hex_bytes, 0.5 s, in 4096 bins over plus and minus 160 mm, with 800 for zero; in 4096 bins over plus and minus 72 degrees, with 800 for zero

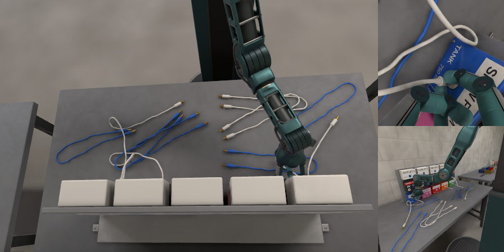R 240 983 131, 9 80 -59, -3 -59 -81, 21, tips 0 29 106, 12 7 152, -11 6 152. Base. Camera 1799, -11 94 32, 99 11 0

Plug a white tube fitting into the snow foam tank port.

7FB82381D800800800E23800800800800800800800800800800800800
